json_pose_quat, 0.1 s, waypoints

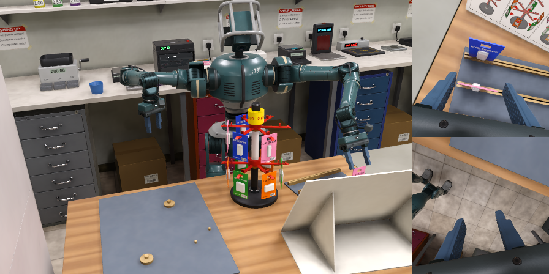R 379 -422 248, -1 1 -100, 70 -72 -1, 46. L 605 388 129, 50 16 -85, 31 -95 0, 72. Base. Camera 1918 -321 907, -90 7 -42, 9 100 -3
{"right": {"position": [0.379, -0.422, 0.248], "rotation": [0.005, -0.926, -0.377, 0.002], "gripper": 0.046}, "left": {"position": [0.605, 0.388, 0.129], "rotation": [0.044, -0.950, -0.148, -0.271], "gripper": 0.072}, "base": [0.000, 0.000, 0.000]}

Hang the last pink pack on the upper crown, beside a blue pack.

{"right": {"position": [0.378, -0.422, 0.248], "gripper": 0.047}, "left": {"position": [0.605, 0.388, 0.116], "rotation": [0.045, -0.947, -0.154, -0.277]}}
